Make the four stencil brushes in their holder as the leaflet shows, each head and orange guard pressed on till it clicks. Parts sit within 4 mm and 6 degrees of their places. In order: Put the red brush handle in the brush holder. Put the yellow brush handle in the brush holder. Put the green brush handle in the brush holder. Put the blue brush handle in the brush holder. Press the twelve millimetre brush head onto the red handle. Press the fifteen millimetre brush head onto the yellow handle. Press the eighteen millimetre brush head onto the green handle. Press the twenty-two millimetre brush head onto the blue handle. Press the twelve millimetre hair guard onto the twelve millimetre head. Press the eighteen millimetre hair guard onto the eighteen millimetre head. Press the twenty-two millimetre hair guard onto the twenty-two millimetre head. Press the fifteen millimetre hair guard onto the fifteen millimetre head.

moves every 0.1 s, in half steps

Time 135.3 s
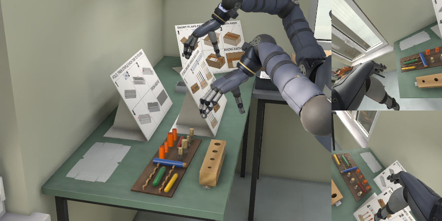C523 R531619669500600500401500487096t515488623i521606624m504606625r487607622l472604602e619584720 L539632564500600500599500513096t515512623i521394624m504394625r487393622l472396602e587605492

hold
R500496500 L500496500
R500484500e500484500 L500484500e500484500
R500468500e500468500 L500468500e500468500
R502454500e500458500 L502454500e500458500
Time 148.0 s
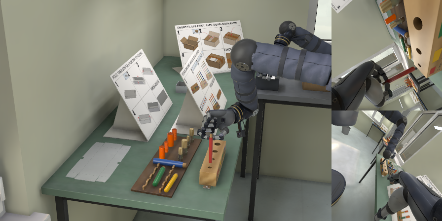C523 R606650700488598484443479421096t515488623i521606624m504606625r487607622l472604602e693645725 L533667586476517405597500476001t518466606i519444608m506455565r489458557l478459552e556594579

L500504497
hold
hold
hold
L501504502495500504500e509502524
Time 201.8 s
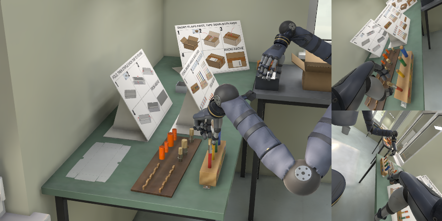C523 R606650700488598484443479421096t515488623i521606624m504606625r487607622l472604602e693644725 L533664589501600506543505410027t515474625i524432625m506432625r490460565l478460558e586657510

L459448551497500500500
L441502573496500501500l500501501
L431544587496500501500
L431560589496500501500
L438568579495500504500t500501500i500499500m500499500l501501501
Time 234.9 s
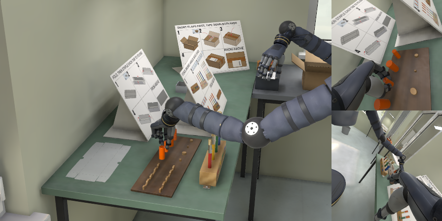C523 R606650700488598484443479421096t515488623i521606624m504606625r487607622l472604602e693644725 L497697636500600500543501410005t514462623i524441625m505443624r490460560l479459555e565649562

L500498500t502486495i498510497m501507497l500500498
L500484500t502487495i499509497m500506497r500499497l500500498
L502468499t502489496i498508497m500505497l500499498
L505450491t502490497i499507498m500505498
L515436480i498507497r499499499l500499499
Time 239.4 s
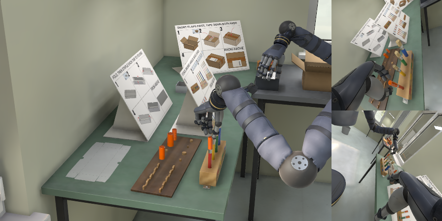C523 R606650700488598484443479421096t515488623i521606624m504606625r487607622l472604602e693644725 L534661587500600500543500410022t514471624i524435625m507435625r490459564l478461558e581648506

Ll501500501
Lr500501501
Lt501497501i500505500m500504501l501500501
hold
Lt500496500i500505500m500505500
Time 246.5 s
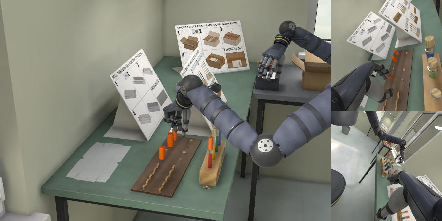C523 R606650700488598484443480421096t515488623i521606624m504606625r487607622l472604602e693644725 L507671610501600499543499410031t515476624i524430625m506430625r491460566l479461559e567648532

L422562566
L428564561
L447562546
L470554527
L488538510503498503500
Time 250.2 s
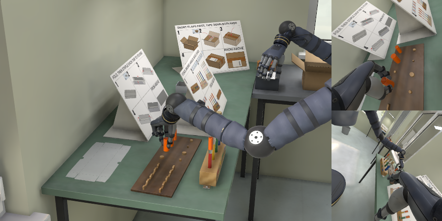C523 R606650700488598484443479421096t515488623i521606624m504606625r487607622l472604602e693644725 L499687622499600500543500410013t515467623i524440625m506438625r490458556l478459552e565651547

L581420489t502474489i497513495m499514493
L588418488t502472487i497514494m499516492
L589416489500500497500t503470487i497515494m499517492
L589416489t503470486
L588418488t503469485i497515493m500517491
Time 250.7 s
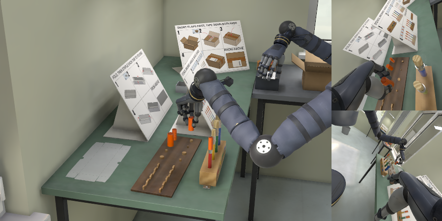C523 R606650700488598484443479421096t515488623i521606624m504606625r487607622l472604602e693644725 L522664619499600500543501410011t515466623i524441625m504439625r490457556l478458551e568651536

L588424488t503470486i497515494
L584436489t502472487
L561472492
L535506495t502472488i496513495m500517492
L514514499t502473488
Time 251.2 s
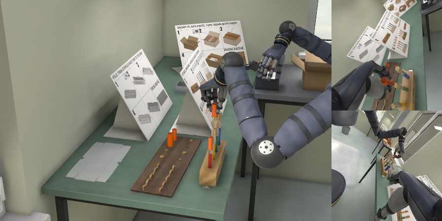C523 R606650700488598484443479421096t515488623i521606624m504606625r487607622l472604602e693644725 L540653617499600500543500410011t515466623i525441625m506438625r490457556l478458551e568651532

L503506500t501480492i497509496m499513494r499499500
Lt501483494i498508497m499511495
Lt501484494
Lt501483494m500512495
Lt501481493m500512494
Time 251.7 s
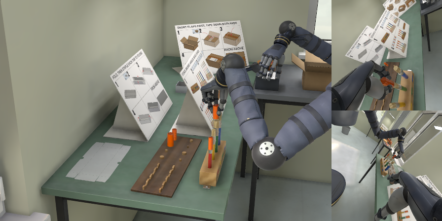C523 R606650700488598484443479421096t515488623i521606624m504606625r487607622l472604602e693644725 L540654617500600500543500410012t515467623i524441625m506438625r489457556l478458551e568651532

L502502499501498502500t502479492i498510497m500513494
L506506498507498505500t502478491i498510496m500514493
L507508497507500505500t502477491i498511496
L505508496
L502510499
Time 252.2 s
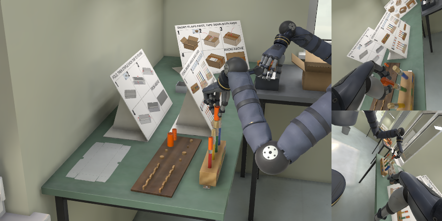C523 R606650700488598484443479421096t515488623i521606624m504606625r487607622l472604602e693644725 L541655616497600503543504410012t515467623i524441624m506438625r489457556l478458551e571653530

L500514500
L500520500
L500528500t502478492i497509497m499513494
L500538500
L500544500
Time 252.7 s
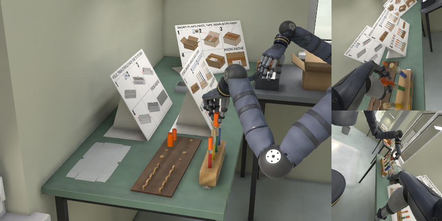C523 R606650700488598484443479421096t515488623i521606624m504606625r487607622l472604602e693644725 L541662617497600503543504410012t515466623i524441625m506438625r489457556l478458551e573656528

L500542500
L500532500t502480492
L500522500
L499528498t502477490i498511495m500514493
L499530498t503471487i498514494m500517492
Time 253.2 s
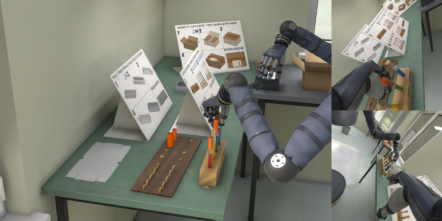C523 R607650700487598484443479421096t515488623i521606624m504606625r487607622l472604602e693644725 L541668617496600504543505410012t515467623i523441624m505439624r489457556l478458551e576658527

Lt505464482i497516493m500518492
L500518497t505463481i497516493
L499504498m499518492
L499494498
L500488500t505465482m499519491
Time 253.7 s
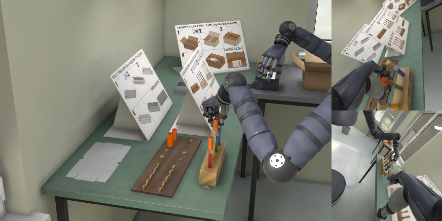C523 R606651700488598484443479421096t515488623i521606624m504606625r487607622l472604602e693644725 L541667617497600503543504410010t515465623i525442624m505438625r489457556l478458551e576658527

L502484499t504469485i496513495m500517492
Lt503476490i496510496m500514494r500500499
Lt502480492i497508497m500512495
Lt502481493m501511495
Li498509497
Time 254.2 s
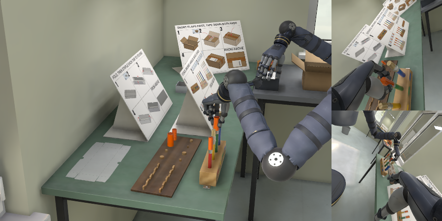C523 R606650700488598484443479421096t515488623i521606624m504606625r487607622l472604602e693644725 L541665617497600503543504410012t516466623i524441624m505438625r490457555l478458551e575657527

L500504500t501481493m500510496
L500510500t501480493
L500512500t502478491i497510496m500511495
hold
L500502500t501488496i499505498m500506497
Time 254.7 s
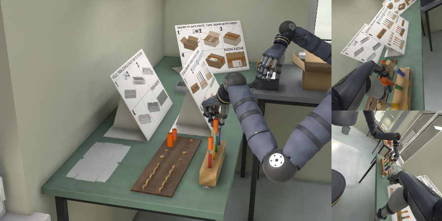C523 R606650700488598484443479421096t515488623i521606624m504606625r487607622l472604602e693644725 L541667617497600503543504410012t516467623i523441624m505438625r490457555l478458551e576658527

Lt500501500i501500500m500501500
Lt500502500i501499500m500499500
Lt500503500i500497500m500497500
Lt500503500i500496500m500496500
Lt500503500i500496500m500496500
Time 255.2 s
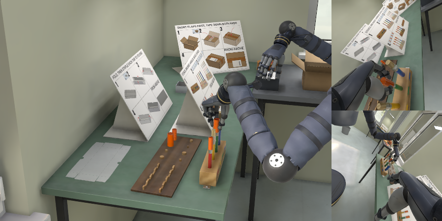C523 R606650700488598484443479421096t515488623i521606624m504606625r487607622l472604602e693644725 L541667617497600503543504410019t515470624i524438624m505435625r490457555l478458551e576658527

Li500497500m500498500r500501501l500501501
Lt500502500i500497500r500501504
L500488500t500506501i499493501m501495501r501503505l500501504
L500468500r500502506l501503505
L492446506r500501504l501501506
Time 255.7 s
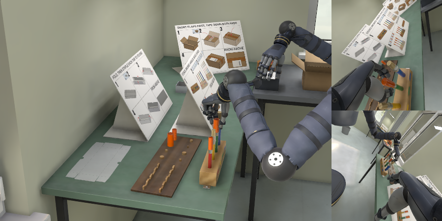C523 R606650700488598484443479421096t515488623i521606624m504606625r487607622l472604602e693644725 L541664617497600503543504410031t515476624i524430625m506430625r490460560l478460554e574656528

L480430516l501500503
L455442534t500501500i500499500r500500502l500499503
L433478554499500498500r500500502
L418512567r500500502
L413530568497500500500r500500502
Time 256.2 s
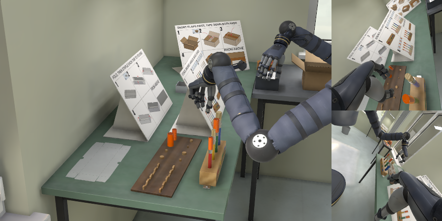C523 R606650700488598484443479421096t515488623i521606624m504606625r487607622l472604602e693644725 L528655627498600502543503410035t515478624i524428625m506428626r490460564l478460559e565649542

L415540566t500502500i500498500m500498500r500500502l501501501
L416542565500500500500
L419550563500500500500i500499500
L426562558
L442578547498498501500
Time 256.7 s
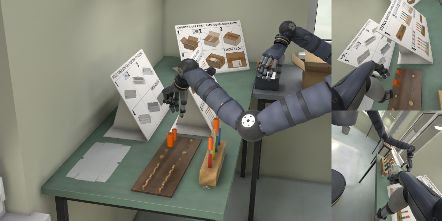C523 R606650700488598484443480421096t515488623i521606624m504606625r487607622l472604602e693644725 L506667645500600501543500410038t515480624i524427625m506426626r490460566l479461560e561642562

L463588530
L480584514
L493568503
L497542500
L499518498
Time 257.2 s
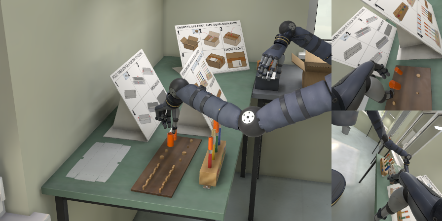C523 R606650700488598484443480421096t515488623i521606624m504606625r487607622l472604602e693644725 L500686649500600500544500410038t515480624i524427625m506426626r490460566l479461560e563644570

hold
hold
hold
L503516500500502500500
L504532499
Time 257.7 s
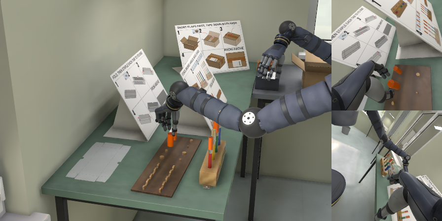C523 R606650700488598484443479421096t515488623i521606624m504606625r487607622l472604602e693644725 L501689649500600500543500410038t515480624i524427625m506426626r490460566l479461560e564644570

L503540500
L501536502
L503532500
L502524499
L500512500
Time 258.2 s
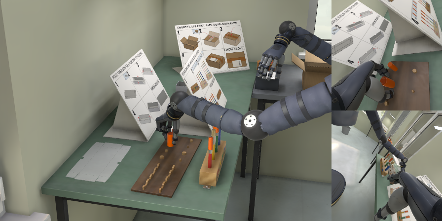C523 R606650700488598484443479421096t515488623i521606624m504606625r487607622l472604602e693644725 L501697649500600500543500410038t515480624i524427625m506426626r490460566l479461560e566647571

hold
L499500498
L499500498t500495500i500504500m500505500
Lt500488500i500512500m500513500
Lt500488500i500512500m500513500
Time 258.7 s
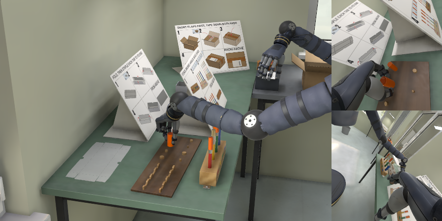C523 R606650700488598484443479421096t515488623i521606624m504606625r487607622l472604602e693644725 L501697649500600500543500410024t515473625i524434626m506434626r490460566l479461560e566647571

Lt500494499i500503499m500503499l500500499
Lt501482494i499507497m500507496r500500498l500500498
Lt503469487i498513495m499513493r500500497l501500497
Lt504466485i497518494m499518492
Lt504467484i497518493m499519491r500500497l501499497
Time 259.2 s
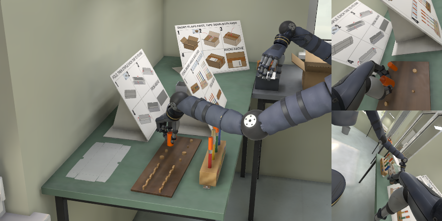C523 R606650700488598484443479421096t515488623i521606624m504606625r487607622l472604602e693644725 L501697649500600500543500410017t515468624i523436625m506436625r490460563l479461557e566647571

Lt504466484i497520493m499519491r500500497
Ll500500498
Lt504467484i497519493r500500497l500500498
L500496500t504469486i497517494m501517493l500500498
L502482499t503471487i498516494m501515493r500499497l500499498
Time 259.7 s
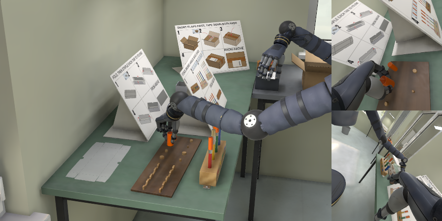C523 R606650700488598484443479421096t515488623i521606624m504606625r487607622l472604602e693644725 L501696649500600500543500410016t515468624i523436625m505437625r490460559l479460553e566647571

L503464497t503472488l500499498
L517444492t502473489i498515495m500514494r500499498
L534428488t502474490m501514494r500499498l500499499
L556418478t502473489l500499499
L573412469r499499499
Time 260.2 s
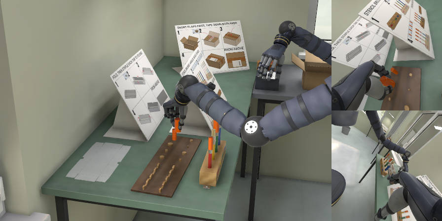C523 R606650700488598484443479421096t515488623i521606624m504606625r487607622l472604602e693644725 L510679645499600500543501410017t515468624i524437625m506436625r490459556l478459551e565649563

L582414465e498508440
L586416464t503474489i498514495r499498499
L588418465
L588418465
L586422464
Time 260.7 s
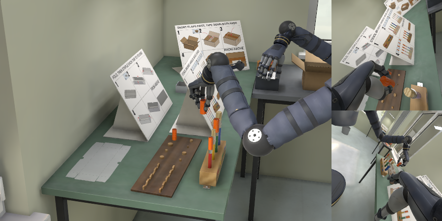C523 R606650700488598483443479421096t515488623i521606624m504606625r487607622l472604602e693644725 L533656636499600501543501410017t515468624i524437625m507436625r489457556l478458551e564650550

L580434466
L558472476
L533506486
L515514493
L504506499
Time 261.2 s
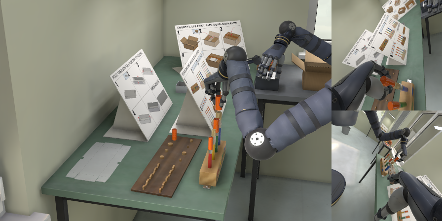C523 R606650700488598484443479421096t515488623i521606624m504606625r487607622l472604602e693644725 L544652631499600500543500410017t515468624i524437625m507436625r489457556l478458551e565651546

hold
hold
hold
hold
L502504499503498500500
L505508496504498502500
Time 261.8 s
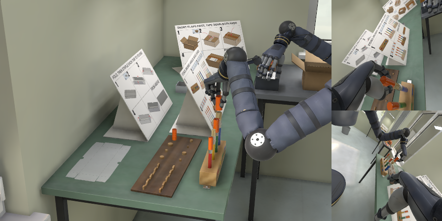C523 R606650700488598484443479421096t515488623i521606624m504606625r487607622l472604602e693644725 L544652631500600501544501410017t515468624i524437625m507436625r489457556l478458551e566651546

L503512497503500503500t504473489
L502514499
L500514500
L500516500
L500526500
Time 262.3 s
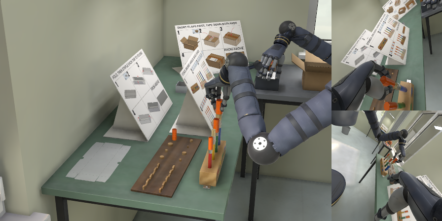C523 R606650700488598484443479421096t515488623i521606624m504606625r487607622l472604602e693644725 L544656631498600502543502410017t515468624i524437625m507436625r489457556l478458551e567653544

L500536500
L500544500
L499546498
L500538500
L502528499
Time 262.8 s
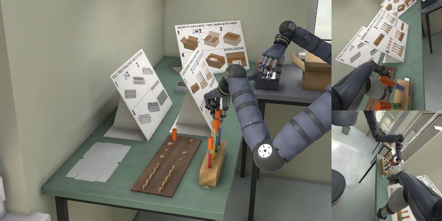C523 R606650700488598484443479421096t515488623i521606624m504606625r487607622l472604602e693644725 L544666631498600502543503410017t515468624i524437625m507436625r489457556l478458551e571658541

L502526499
L500530500t503472488m499515493
Lt503470487i498514495
Lt504468486i497515494
L500512497t504466484i497516494m499516493
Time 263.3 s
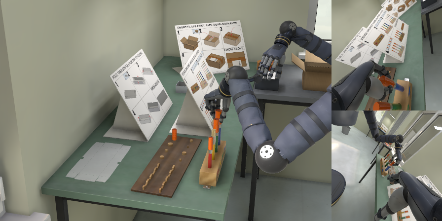C523 R607650700487598484443479421096t515488623i521606624m504606625r487607622l472604602e693644725 L544667631497600503543504410017t515469624i524438624m506437624r489457556l478458551e572658540

L500500497t504465484
L499492498t505464483i497517494m499517492
L500486500
Lt504465484
L502492499t504467485
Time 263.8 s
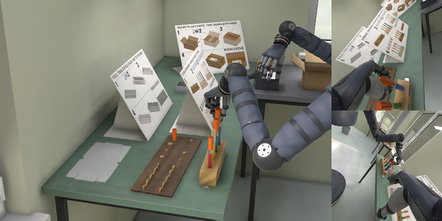C523 R606650700488598484443479421096t515488623i521606624m504606625r487607622l472604602e693644726 L544665631498600502543502410017t515468624i523437625m505437625r489457556l478458551e571657541

Lt504468485i498517494m500516493
Lt503469486i499516494m500515493
L500500500t503470487
L500506500
L500510500i497514495m500514494
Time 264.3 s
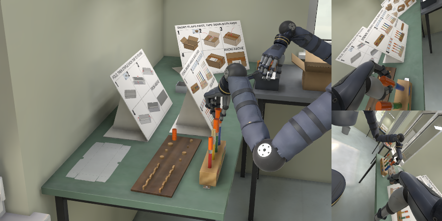C523 R606650700488598484443479421096t515488623i521606624m504606625r487607622l472604602e693644726 L544665631498600502543502410016t515468624i525437625m506437625r489457556l478458551e571657541

L500508500t503471488
Lt502478492i498511497m500511496
Lt501492498i500504499m500504499
L502500499t500501500i501500500m500499500
Lt500502500i500498500m500498500
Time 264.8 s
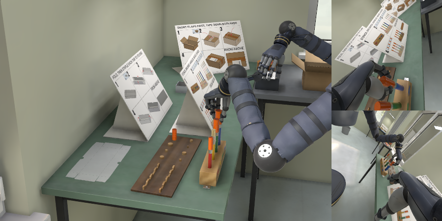C523 R606650700488598484443479421096t515488623i521606624m504606625r487607622l472604602e693644725 L544666631498600502543502410020t515471624i525436625m506435625r489457556l478458551e571658541

Lt500502500i500497500m500497500
Lt500503500i500496500m500496500
Lt500505500i499495500m500495500r500502504l501502502
Li499497500m500498500l501502506
L500500500m500499500r500502507l500501504
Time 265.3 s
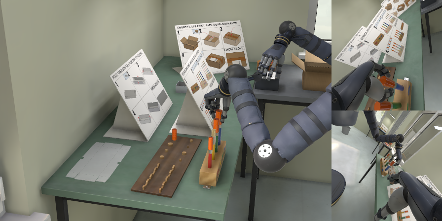C523 R606650700488598484443479421096t515488623i521606624m504606625r487607622l472604602e693644725 L544666631498600502543502410030t515476624i524431625m506430625r490459559l479460555e571658541

Lr500500504l500501503
L500496500t500504500i500495500m500496500r500500504l500500502
L500478500
L498458501r500500502l501500502
L488436510500502500500r500500502
